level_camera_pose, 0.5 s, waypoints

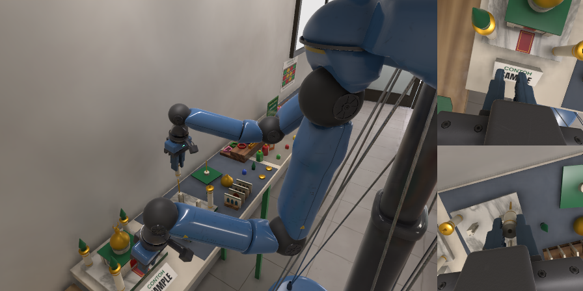R -161 589 864, -13 99 10, 60 0 80, 20. L -194 631 467, -30 94 16, 49 1 87, 18. Base. Camera 754, 0 50 86, 100 1 0
R460647466487599510560500580020 L452658367470594516549501587018 B500500500

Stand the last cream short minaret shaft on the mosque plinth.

R460650466486599509560501580000 L451658367470594516549501587018
